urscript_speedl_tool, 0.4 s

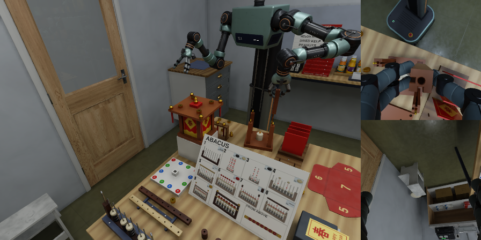R -36 417 1399, -47 83 -32, 56 0 -83, 126, tips 0 -75 146, 12 74 147, -12 74 147. L 503 493 1023, 11 94 32, 94 1 -34, 17, tips 0 17 145, 12 -16 147, -12 -17 146. Base. Camera 795, -4 52 86, 100 8 0

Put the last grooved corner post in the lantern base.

speedl(in_tool([0.000, 0.000, 0.000, 0.00, 0.00, 0.00]), a=5) # right
rq_move(0) # right
set_thumb([0.000, 0.000, 0.000]) # right
set_index([0.000, 0.000, 0.000]) # right
set_middle([0.000, 0.000, 0.000]) # right
speedl(in_tool([-0.012, 0.000, 0.044, 0.00, 0.00, 0.00]), a=5) # left
rq_move(250) # left
set_thumb([0.000, 0.000, 0.000]) # left
set_index([0.000, 0.000, 0.000]) # left
set_middle([0.000, 0.000, 0.000]) # left
set_base([0.000, 0.000, 0.000])
